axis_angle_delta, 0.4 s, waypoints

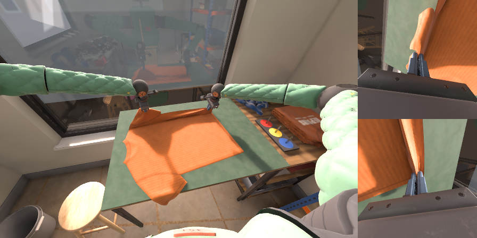R 859 -404 56, 31 4 -95, 94 13 32, 4. L 828 69 145, 31 4 -95, -94 -13 -32, 3. Base. Head -12 43. Camera 147 -20 679, 71 -15 -69, -20 -98 0

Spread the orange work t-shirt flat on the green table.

right position: -2.1 -0.3 0.4; rotation: 0.17 -0.99 -0.01 6.2; gripper: 0.2
left position: -6.6 -0.8 0.7; rotation: 0.14 -0.99 -0.03 5.8; gripper: 0.2
base: 0.0 0.0 0.0
head: -0.1 0.0
